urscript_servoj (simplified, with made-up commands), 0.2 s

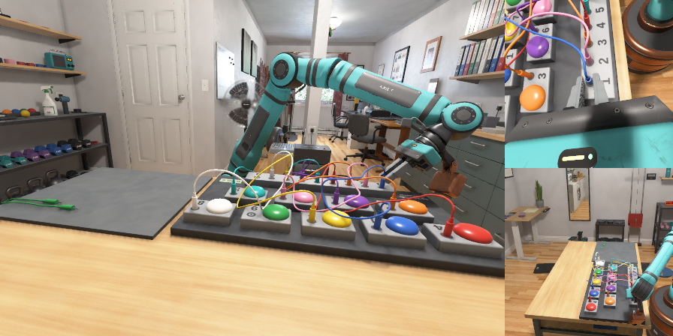R joints -72 23 87 -27 106 -38, 368 622 78, 24 -65 -72, -94 -35 0, 16. Base. Camera 1115 511 289, -89 -35 -29, -38 92 3
servoj([-1.2525, 0.3959, 1.5108, -0.4678, 1.8455, -0.6620])
rq_move(217)
set_base([0.000, 0.000, 0.0000])

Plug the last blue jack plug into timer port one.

servoj([-1.2472, 0.3814, 1.5006, -0.4739, 1.8660, -0.6781])
set_base([0.000, 0.000, -0.0001])
